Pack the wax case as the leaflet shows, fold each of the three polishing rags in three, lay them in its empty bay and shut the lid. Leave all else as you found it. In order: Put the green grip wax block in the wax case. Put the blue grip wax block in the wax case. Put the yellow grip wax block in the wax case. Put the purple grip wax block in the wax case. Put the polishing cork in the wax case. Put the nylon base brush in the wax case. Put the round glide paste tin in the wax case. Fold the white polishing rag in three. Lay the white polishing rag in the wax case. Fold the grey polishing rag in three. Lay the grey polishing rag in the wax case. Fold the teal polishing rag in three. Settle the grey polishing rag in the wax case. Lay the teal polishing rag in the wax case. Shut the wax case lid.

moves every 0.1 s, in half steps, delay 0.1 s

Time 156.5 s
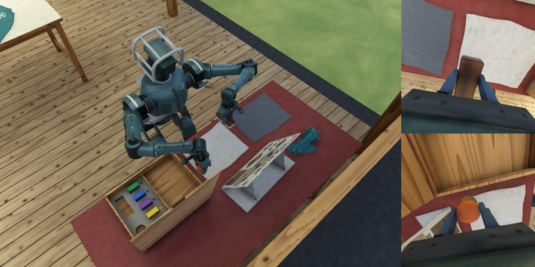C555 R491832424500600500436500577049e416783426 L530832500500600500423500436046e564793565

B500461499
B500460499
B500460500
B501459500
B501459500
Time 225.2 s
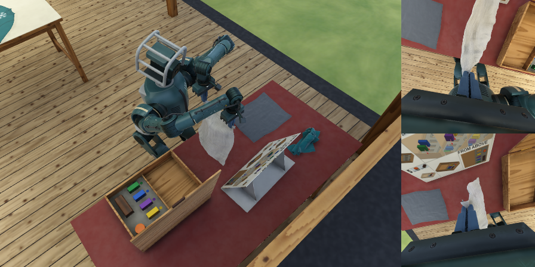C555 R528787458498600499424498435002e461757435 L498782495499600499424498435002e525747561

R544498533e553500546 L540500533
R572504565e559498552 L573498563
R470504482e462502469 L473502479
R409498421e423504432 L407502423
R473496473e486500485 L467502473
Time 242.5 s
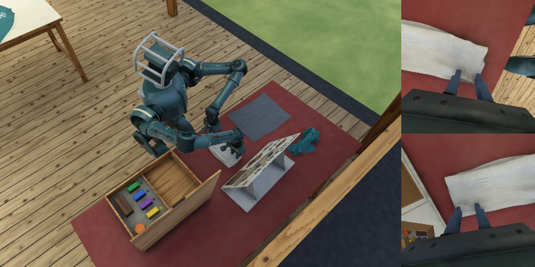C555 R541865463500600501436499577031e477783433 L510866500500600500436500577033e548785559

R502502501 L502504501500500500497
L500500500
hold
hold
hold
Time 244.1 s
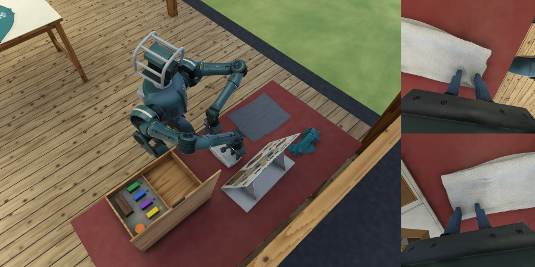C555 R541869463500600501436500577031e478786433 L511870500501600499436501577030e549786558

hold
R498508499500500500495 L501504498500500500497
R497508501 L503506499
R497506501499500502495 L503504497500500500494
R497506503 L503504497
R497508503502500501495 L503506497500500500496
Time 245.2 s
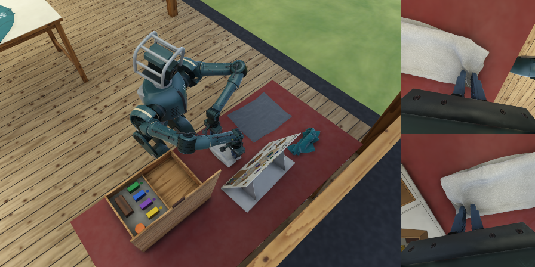C555 R540869464501600500436500577010e478785433 L511870499501600500436500577010e549787557

R495508503502500501497 L505506497500500500497
R495508503 L505504497
R497506503501500503497 L503506497500500500497
R497508503499500502500 L503506497
R497508503 L503504499
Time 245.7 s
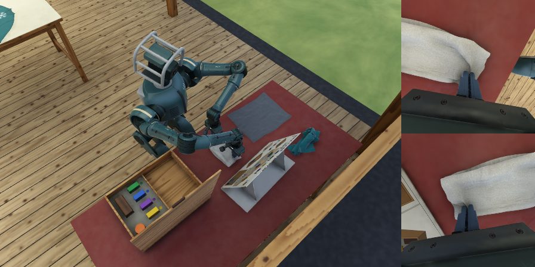C555 R540869465500600500436500577002e478785433 L512870498501600500436500577002e549787557

hold
L503506499
hold
R497506501
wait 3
R494500498 L499500497
R493494496 L495492496
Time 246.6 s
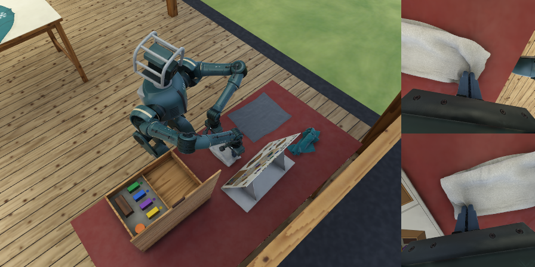C555 R539869465501600500436500577002e478785433 L512870498501600500436500577002e548787557

R490484493 L492484493
R490474493 L490476493
R488470490 L488472490499500502500
R488472490501498503500 L488472490
R490476493 L490476493
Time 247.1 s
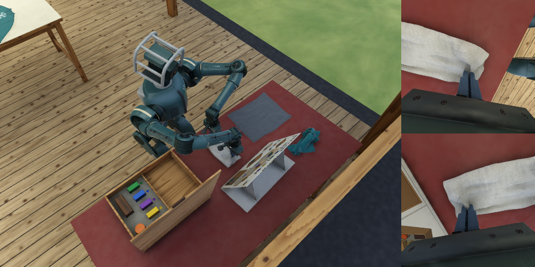C555 R537864463500600500436500577002e475782430 L510864496500600500436500577002e548785556

R492478493 L492478493
R494484494 L494484494
R495490496 L495490496
hold
L500498500
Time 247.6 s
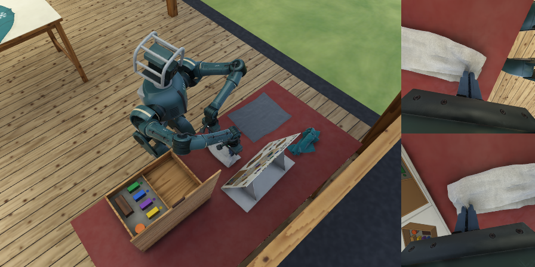C555 R535859461499600501435499576002e473780429 L508860495500600500436500577002e547782555

hold
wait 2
R504504501 L501506503
R507510504 L505512504
R510518507498500499500 L510518507
R512522510e516506516 L512522510
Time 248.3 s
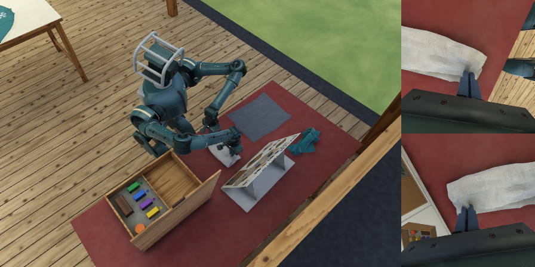C555 R536861462499600501436499576002e473780429 L509861495500600500436500577002e547783555

R513524511 L511524512
R513524511 L512524510
R512522510 L512522508
R510516507 L510518507
R506512506 L506514506
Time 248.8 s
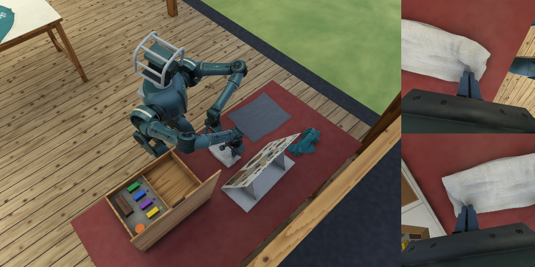C555 R539866464499600500436500576002e477783432 L512867498500600500436500577002e549786557

R505508504 L503510503
hold
hold
hold
R503500497500500500513 L497500503500500500513
R507500492500502500529 L494500506500500500529
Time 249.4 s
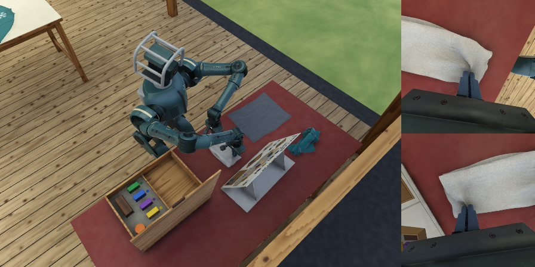C555 R540868465500600500436500576002e478785433 L512869499500600500436500577002e549787558

R507500490 L493500510
R507500492500500500500 L493500508
R504498495 L496498505
R503496499 L499496502
hold
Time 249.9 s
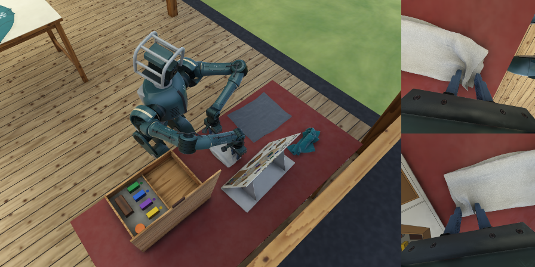C555 R542868463500600500436500577031e479786433 L511869500500600500436500577031e549787559

R500498500 L500498500
hold
hold
R499490497500494500503 L498490499500494500503
R495482496501486498506 L497482497500486500506
R493476496501476498500 L495476496500478500500
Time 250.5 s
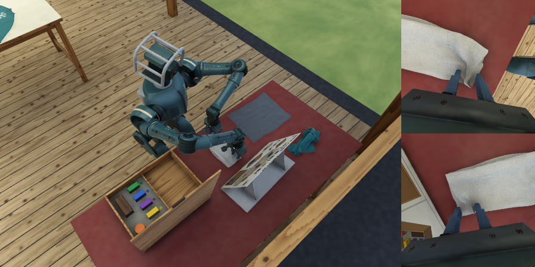C555 R541865463500600500432500574037e478785432 L511866500500600500432500574037e549786559

R493478496500468500503e490486493 L494478494501470498503e492478493
R492484498498464499500 L494486494501464498500e492480491
R492494498498464499503 L495494494500462500503e494488492
R494500498500464500500 L497500495500462500500
R495500496500462500500 L497500495500462500503
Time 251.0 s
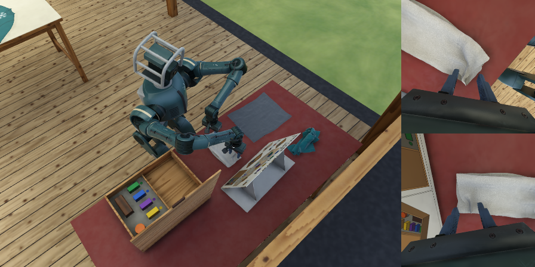C555 R540862462501600500415501553043e476783431 L509863499500600500415500552043e547782558

R493502496500460500500 L495500494500462500500
R492500498500462500505 L495500494500462500503
R494500498500464500500 L495500494500462500500
R494500498500462500503e497498497 L495500494500464500500
R494500498500462500500 L497500495500464500500
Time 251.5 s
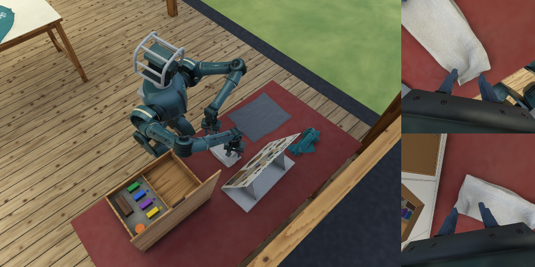C555 R538862461501600500401501516051e474785428 L508863497500600500401500517049e546781555

R495500496498462499503 L497500495500462500505
R493500496498462499500 L497500495500462500500
R492500498500462500503 L495500494500462500503
R494500498500464500500 L495500494498462499500
R494502498500464500503 L495500494498462499503
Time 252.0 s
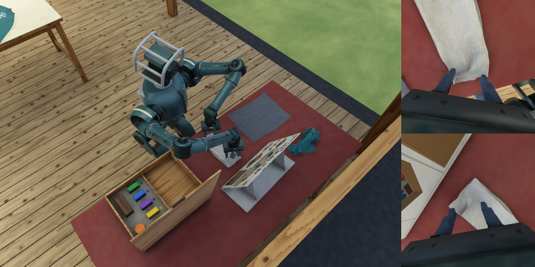C555 R536862461501600500402501482057e473786426 L507863496500600500402500482057e545780553

R494500498500462500500 L497500497500462500500e495492494
R495500496500462500503 L497500495499462502503
R495500496500462500500e497498497 L495500494500464500500
R492500498500464500500 L495502494500464500500
R494500498498468499500 L497500497500466500500
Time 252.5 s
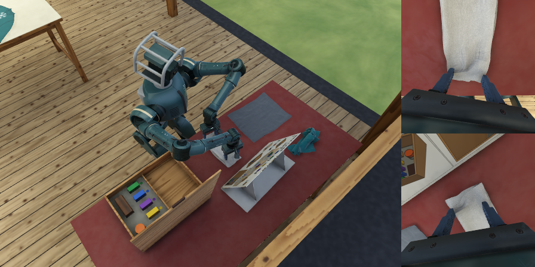C555 R535862460500600501412501453063e472787425 L506863495500600500412500453063e545779552

R497500497498472499503 L499500497500472500503
R496500499500478500500 L499500497500480500500
R496500499500486500500 L499500497500486500500
hold
hold
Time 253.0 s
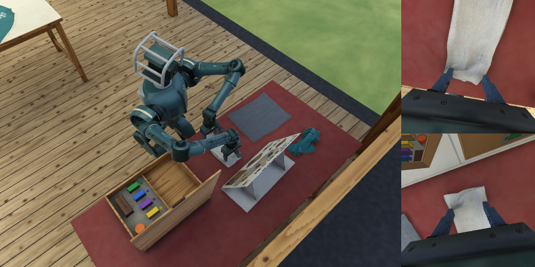C555 R534862460501600500423501436066e471787424 L506863494500600500423500436066e544778551

R500508500 L501508498
R499514502 L503514499
R499518504499500502500 L503518497
R499518504 L503516497
R497514501 L503514499
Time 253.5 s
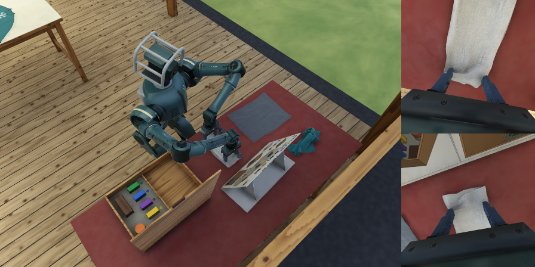C555 R534865460500600500423500436066e471788424 L506866493500600500423500436066e544779550

R497510501 L503510499
L500506500
R500504500
hold
hold
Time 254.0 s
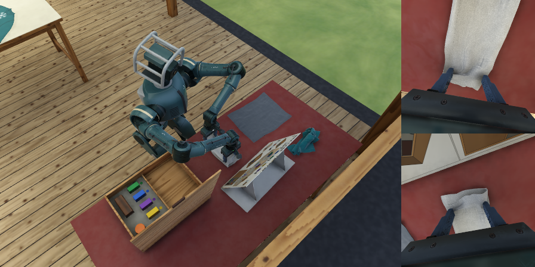C555 R534867460500600500423500436066e472789424 L507868493500600500423500436066e544781549

L500500500500498500500
R500500500
hold
R500506500 L501506498
R500512500 L501512498
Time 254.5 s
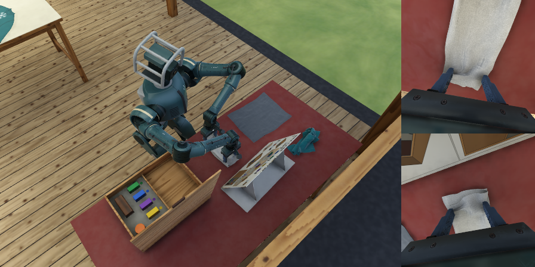C555 R533867460500600500423500436066e472790424 L507868493500600500424500436066e544781549

R500514500 L500514500
R500510500 L500510500
R500506500 L500508500
R500508500
hold
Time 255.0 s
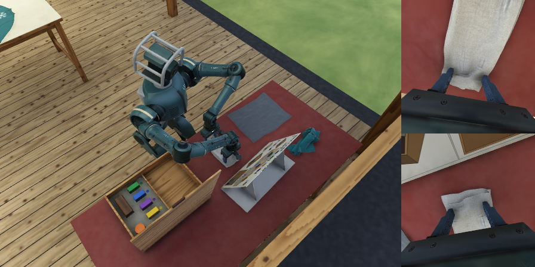C555 R533869460500600500423500436066e472791424 L507870493501600501423501436066e544782548

R500510500
L500508500
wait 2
R500508500502498501493 L500508500499500504493
hold
L500508500497500501500
R500510500
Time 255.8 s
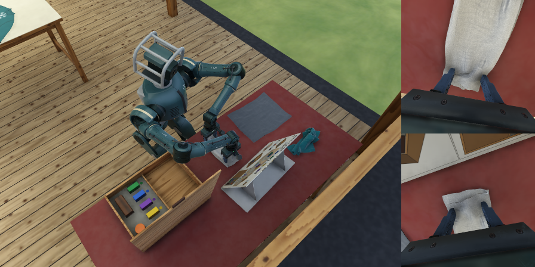C555 R533869460499600500424499436059e472791424 L507870493501600501423501436060e544782548

R500510500501500498494 L498506499499500502495
L498506499499500504500
R500510500502500501500
L500508500
R500508500502500501495 L500508500499500502494
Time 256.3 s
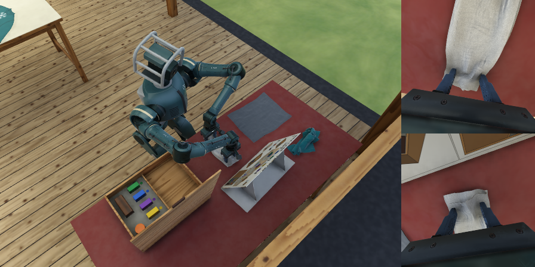C555 R534869460499600500423499436054e472791424 L507870493501600501423501436055e544782548

hold
R500510500
hold
R500510500500500500494 L498508499497500503494
hold
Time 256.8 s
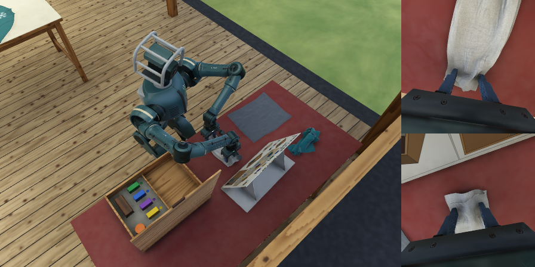C555 R534869460499600500423499436045e472791424 L507870493501600501423501436045e544782548

hold
L498508499499500502500
R499508502503500499494 L498508499499500502494
hold
R500510500
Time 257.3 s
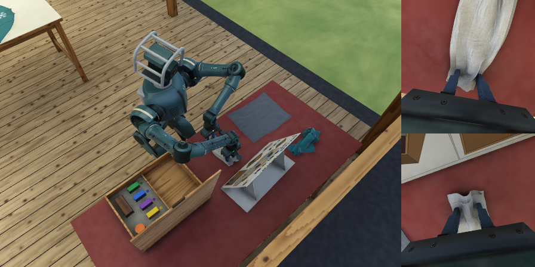C555 R534869460500600500423500436038e472791424 L507870494501600500423501436038e544782549

hold
R500510500500500500494 L501508498499500502494
hold
hold
R500510500502500501500 L498508499
R500510500502500501494 L498508499499500502494
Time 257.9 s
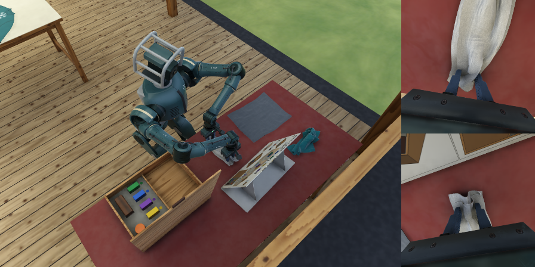C555 R534869460500600499423500436032e472791424 L507870493501600501424501436033e544782548

hold
hold
hold
R498510499502500501494 L500510500499500502494
L500508500
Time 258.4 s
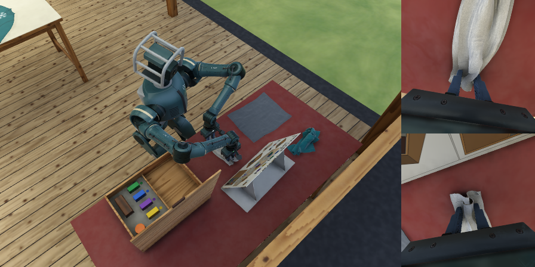C555 R534869460500600500423500436022e472791424 L507870493501600501424501436023e544782548

hold
hold
R499510502500500500494 L500508500499500502494
hold
hold
hold
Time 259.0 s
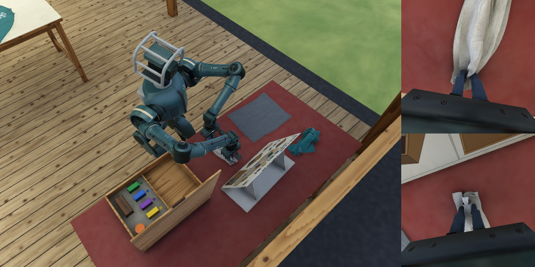C555 R534869460500600500423500436016e472791424 L507870493501600501424501436017e544782549

R500510500502500501495 L500508500499500502493
hold
hold
L500510500
R500510500500498500495 L500510500499500502496
L500508500
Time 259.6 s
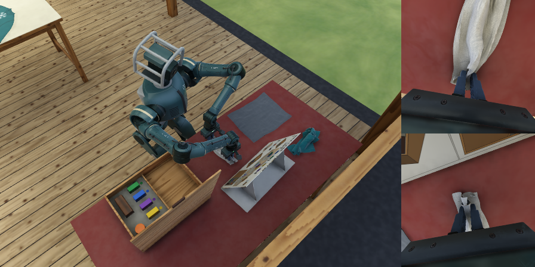C555 R534869460500600500423500436012e472791424 L507870493500600500424501436012e544782549

hold
hold
R498510499502500501497 L500508500500500500497
R500510500502500501497
R500510500500500500497 L499510502500500500497
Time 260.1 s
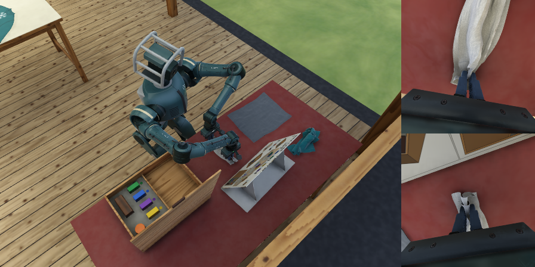C555 R534869460500600500424500436009e472791424 L507870493501600500424500436007e544782549

hold
R500510500499500502497 L499508502
hold
R498510499502500501497
hold
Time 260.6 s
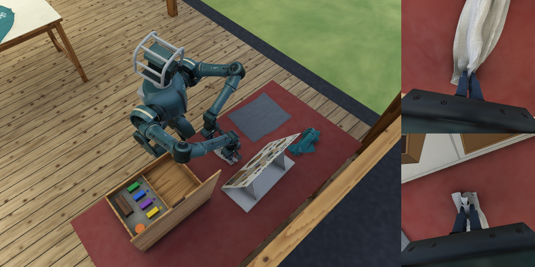C555 R534869460500600500423499436008e472791424 L507870493501600500424501435006e544782549

hold
hold
R500504500 L499502502
R500496500 L499496502
R500486500 L500484500499502502500
R498474499 L498474499
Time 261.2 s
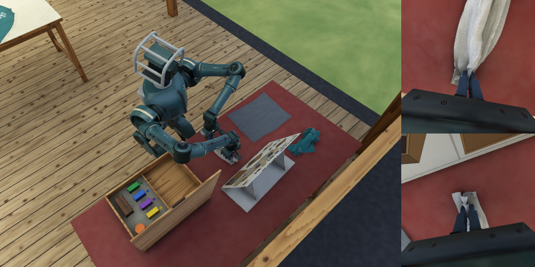C555 R534868460500600500423500436006e472791424 L507868493500600500423500436006e544781550

R500468500500500500497 L498468499
R501466498 L499468502
R501468498 L500470500
R500468500 L500470500
R501474503 L500472500501500503500
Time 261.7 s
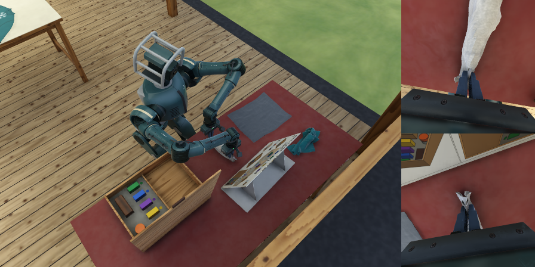C555 R533859460500600500423500436005e470787423 L507860493500600500423500436006e544777552

R500478500 L500478500
R500484500e499486504 L500484500
R500488500 L500490500
L500494500
hold
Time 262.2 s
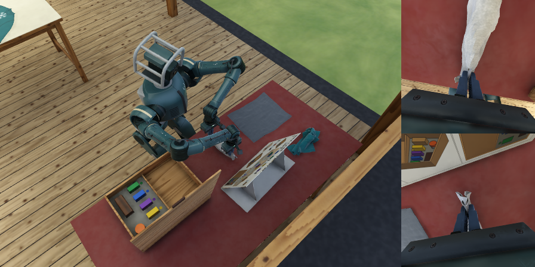C555 R533855460500600500423500436005e470785424 L507856493499600500423499436006e544776554

hold
hold
hold
L500502500
L499504502
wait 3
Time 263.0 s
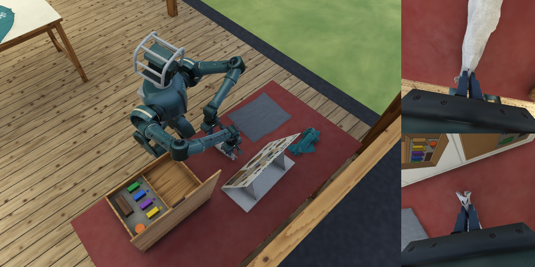C555 R533855460500600500423500436005e470785424 L507856494499600500423499436006e544776553

hold
R501488498498500499500 L501488498
R501472498497500497500 L501474498
R502454501495500496500 L500456500501500498500
R501446498493500496500 L500446500
R503440499494500494500 L503442499
R501440498494500494500e487464507 L501444498500500500500
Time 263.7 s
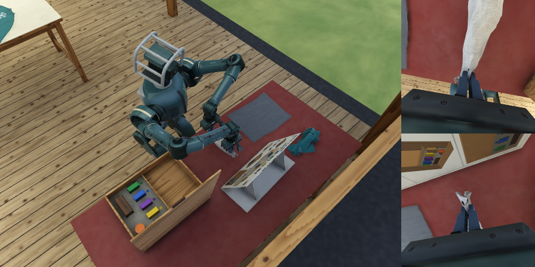C555 R534847460502600497423500436005e468781424 L507848493500600500423500436006e543772555

R500448500495500496500e493466510 L501448498
R500456500495500496500 L500456500
R503468499 L501468498
R503478499499500497500 L500480500
L500490500
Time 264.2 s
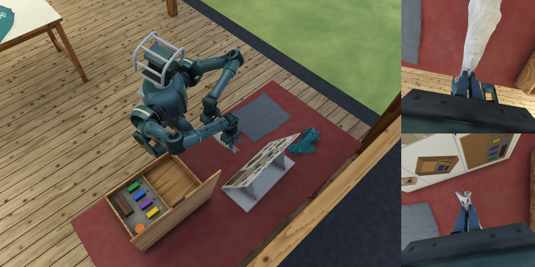C555 R534834460506600492423500436005e466773426 L507835493500600500423500436006e541767558

R500496500
L500500500
hold
L500500500
hold
B499498500
B498494500
B496490500
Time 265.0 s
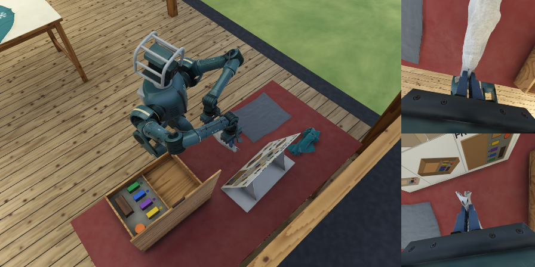C555 R534833460507599492423500436005e465773425 L507834493500600500423500436006e540767558

B495486500
B494483500
B493479500
B491476500
B489473500
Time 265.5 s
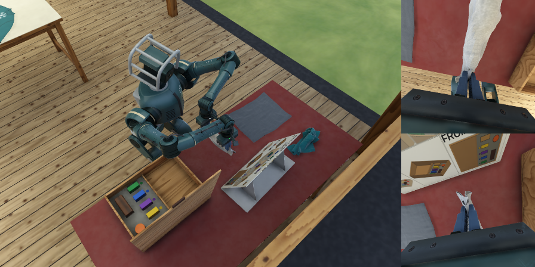C555 R527833454507599492423500436005e457773418 L500834487500600500423500436006e532767551

B488470500
B488467500
B488465500
B487463500
B486462500
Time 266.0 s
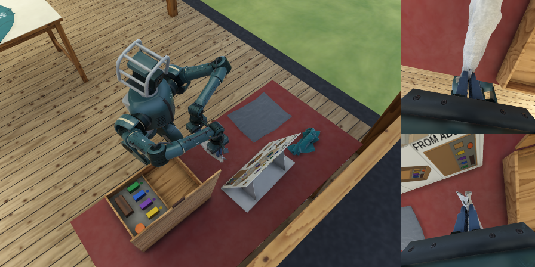C555 R513833442507599492423500436005e443773407 L486834475500600500423500436006e518767539

B485461500
B485460500
B485460500
B486460500
B486461500
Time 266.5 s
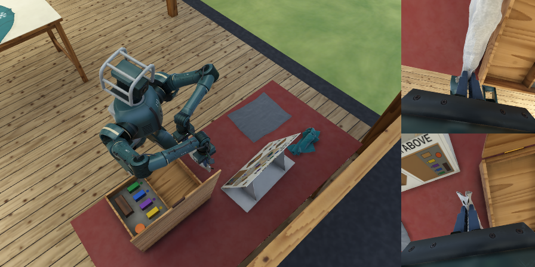C555 R497833429507599492423500436005e429773395 L470834463500600500423500436006e504767528

B486462500
B486464500
B487465500
B488467500
B489470500
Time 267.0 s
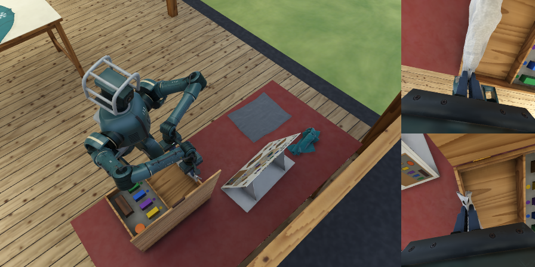C555 R480833415507599492423500436005e410773380 L453834448500600500423500436006e485767512

B490473500
B491477500
B493480500
L502500501498500499500 B494483500
B495487500
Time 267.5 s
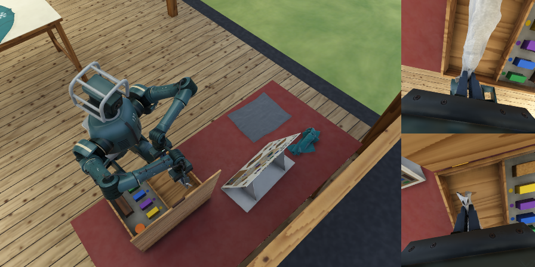C555 R470833407507599492423500436005e402773373 L443834440500600500423500436006e477767505

B496491500
B498495500
hold
hold
hold
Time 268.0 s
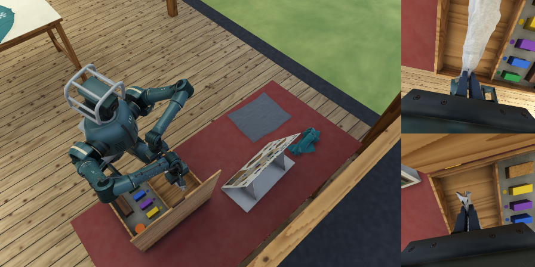C555 R466833404507599492423500436005e398773370 L440834437500600499423500436006e473767503

hold
hold
R501508498 L501508498
R501520498 L501520498
R501534496 L501532496
R502540494 L504540495
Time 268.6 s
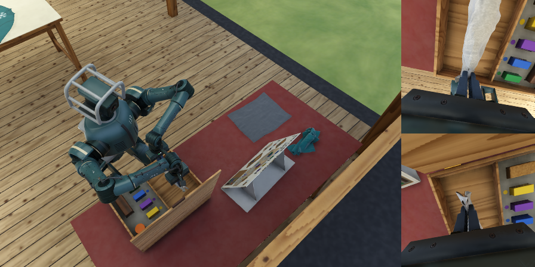C555 R467836404507599492423500436005e399775369 L440837437500600500423500436006e474768502

R504544495 L504544495
R504544495 L504544493
R502544494e507516498 L504544495
R502544492e506512500 L502544494
R504544495e507518498 L502544494
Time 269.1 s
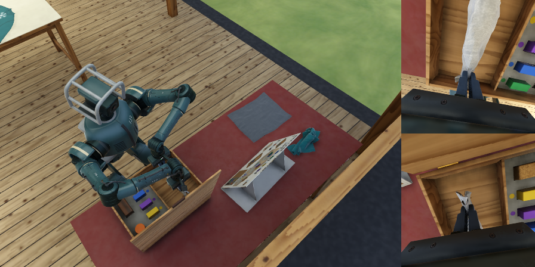C555 R467846402507599492423500436005e400779368 L441847435500600500423500436006e475773499

R503544497e509522499 L502544494
R501544498 L503544497
R498544499 L501544498
R500540500 L500538500
R500532500 L500532500
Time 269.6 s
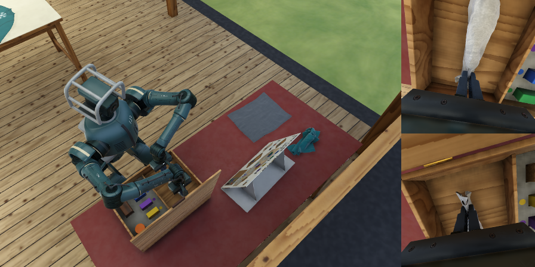C555 R468858401507599492423500436005e402784368 L441859434500600500423500436006e476778495

R500524500 L500524500
R500516500 L500516500
L500508500
R500502500
hold
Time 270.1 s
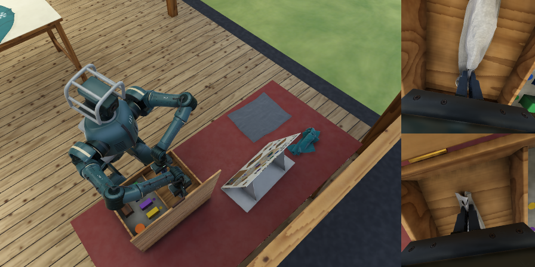C555 R468863402507599492423500436005e403787367 L441865434500600500423500436006e477781494

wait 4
L502498501
hold
L500500500
hold
R500502500
L500502500
R500504500 L500504500502500501500
